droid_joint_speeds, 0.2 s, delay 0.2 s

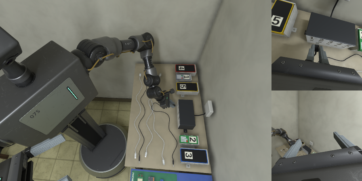R joints 100 51 -48 142 -42 -7 -71, 389 -67 746, 36 93 -7, 86 -30 41, 110. L joints 4 66 -54 109 3 -60 100, 410 503 86, 53 35 -77, 55 -83 0, 15. Torso joints 913. Base. Camera 569 10 1104, -37 36 -86, 78 62 -7

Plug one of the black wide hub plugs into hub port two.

[0.00, 0.00, 0.00, 0.00, 0.00, 0.00, 0.00, 0.00, 0.04, -0.15, -0.05, -0.19, 0.11, 0.07, -0.13, 1.00, 0.000, 0.000, 0.000, 0.00]
